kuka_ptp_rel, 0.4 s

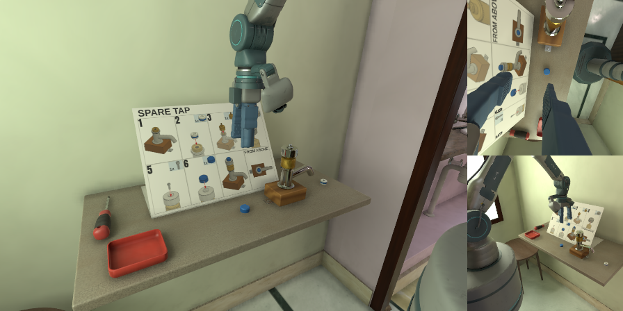R joints -1 36 100 1 45 -81, 587 12 198, -2 1 -100, -99 15 2, 57. Torso joints 262. Base. Camera 98 324 381, 82 -46 -36, -48 -88 2

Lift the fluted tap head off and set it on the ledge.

PTP_REL {A1 10.38, A2 -2.28, A3 2.51, A4 0.17, A5 -1.51, A6 16.47}
